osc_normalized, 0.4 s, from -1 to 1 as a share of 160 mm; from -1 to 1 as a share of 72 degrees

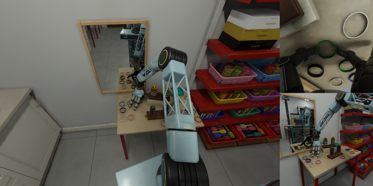R 795 -104 14, -1 1 -100, -58 82 1, 57, tips 0 -41 165, 30 124 157, 0 39 168, -30 124 157. Base. Camera 16 175 956, 66 -24 -71, -34 -94 0

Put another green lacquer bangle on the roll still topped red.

[0.000, 0.001, -0.003, 0.000, 0.000, 0.000, 0.34, 0.000, 0.033, -0.051, 0.000, 0.000, 0.000, 0.000, -0.033, -0.050, 0.000, 0.000, 0.000, 0.000, 0.000, 0.000]
